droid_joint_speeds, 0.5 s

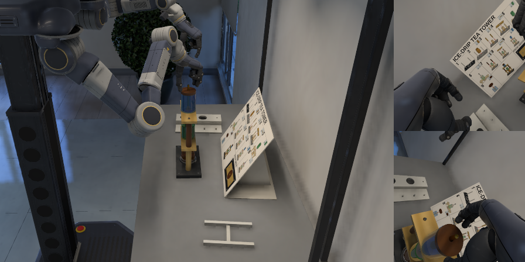R joints 7 52 -56 103 32 -92 26, 447 63 352, 2 -1 -100, 77 63 1, 60, tips 15 9 124, 24 84 125, 6 84 125, -10 43 56, -22 42 51. L joints 79 84 -79 109 82 -65 10, 469 292 393, 0 0 -100, -94 34 0, 17, tips 15 -24 124, 15 -69 125, 6 -44 74, -10 -40 66, -21 -39 60. Torso joints 673. Base. Camera 384 -1288 939, 6 86 -50, 100 -6 2

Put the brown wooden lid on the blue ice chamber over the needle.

[0.51, -0.18, 0.03, 0.29, -0.01, -0.15, -0.10, 0.25, 0.000, -0.005, 0.000, 0.000, 0.005, 0.000, 0.000, 0.006, 0.000, 0.000, -0.003, 0.011, 0.000, -0.002, 0.008, 0.00, 0.00, 0.00, 0.00, 0.00, 0.00, 0.00, 0.82, 0.000, 0.000, 0.000, 0.000, 0.000, 0.000, 0.000, 0.000, 0.000, 0.000, 0.000, 0.000, 0.000, 0.000, 0.000, -0.001, 0.000, 0.000, 0.000]
